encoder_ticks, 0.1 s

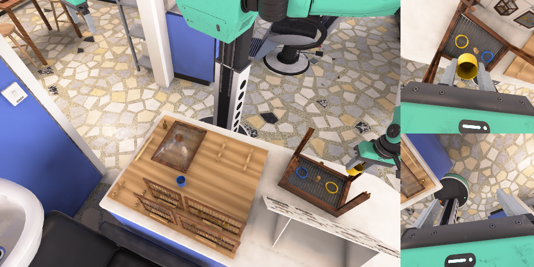R joints 105 69 -92 119 -80 98 -130, 474 -347 469, 0 0 -100, 0 -100 0, 110. L joints 70 113 -105 91 107 -57 -1, 225 753 220, 6 -11 -99, 47 -87 13, 38. Torso joints 885. Base. Camera 840 585 930, -44 -39 -81, -65 76 -2
3241,2838,998,3404,1141,3158,573,110,2847,3336,854,3089,3265,1404,2031,38,885,0,0,2048

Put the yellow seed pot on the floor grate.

3241,2839,998,3404,1141,3159,573,110,2872,3284,750,3047,3284,1485,2013,34,885,0,0,2048
